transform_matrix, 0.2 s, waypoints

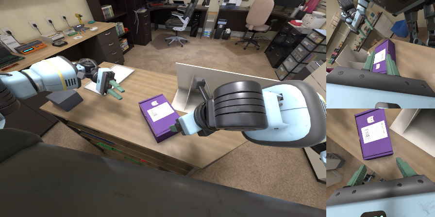R 371 -15 180, 35 32 -88, 64 -76 -1, 86. L 467 275 170, -40 -88 -25, -31 39 -87, 30. Base. Head 12 51. Camera 160 15 503, 62 13 -78, 21 -98 0
right matrix: 0.678 0.644 0.354 0.371 0.562 -0.765 0.315 -0.015 0.474 -0.015 -0.881 0.180; gripper: 0.086
left matrix: -0.864 -0.309 -0.398 0.467 0.268 0.386 -0.882 0.275 0.427 -0.869 -0.251 0.170; gripper: 0.030
base: 0.000 0.000 0.000
head: 0.209 0.888

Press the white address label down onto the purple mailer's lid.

right matrix: 0.678 0.645 0.353 0.371 0.563 -0.764 0.315 -0.014 0.473 -0.015 -0.881 0.180
left matrix: -0.864 -0.309 -0.398 0.467 0.269 0.386 -0.882 0.275 0.427 -0.869 -0.250 0.169
